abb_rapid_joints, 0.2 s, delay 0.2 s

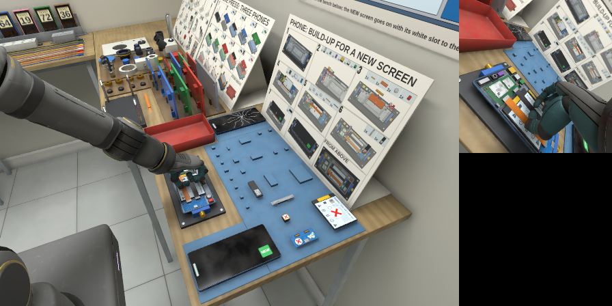R joints -83 13 -39 135 -68 18 105, 367 219 22, 1 -3 -100, 100 7 1, 2, tips 15 29 90, 16 50 91, 6 37 56. Torso joints 477. Base. Camera 302 -228 508, 26 70 -66, 92 -38 -5
MoveAbsJ [-82.7,13.2,-38.7,134.7,-68.1,18.5,104.9], vmax, fine, tool0;
g_MoveTo 2.2;
Set_thumb [14.6,28.6,90.0];
Set_index [15.7,50.1,91.2];
Set_middle [5.5,36.6,56.1];
Set_torso [476.6];
Set_base [0.0,0.0,0.0];

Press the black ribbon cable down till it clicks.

MoveAbsJ [-82.2,12.2,-38.4,134.7,-67.0,18.9,103.2], vmax, fine, tool0;
g_MoveTo 4.7;
Set_thumb [14.7,26.7,90.2];
Set_index [15.7,51.4,91.2];
Set_middle [5.5,36.6,57.6];
